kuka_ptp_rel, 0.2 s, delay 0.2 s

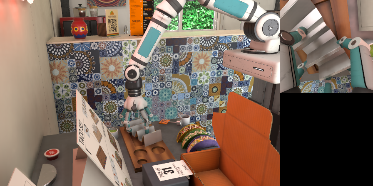R joints 11 58 93 8 32 53, 596 -84 871, -3 8 -100, 34 -94 -8, 111, tips 0 -77 145, 40 -12 145, 30 49 146, -28 49 145, -41 -13 145. Torso joints 832. Base. Camera 819 860 1360, -23 -92 -32, -97 25 -2

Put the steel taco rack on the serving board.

PTP_REL {A1 0.31, A2 -0.92, A3 0.63, A4 0.67, A5 0.29, A6 2.64}
GRIP(95.7)
SET_middle({middle_x 1.2, middle_y -0.3, middle_z 1.0})
SET_ring({ring_x -2.1, ring_y -1.2, ring_z 1.0})
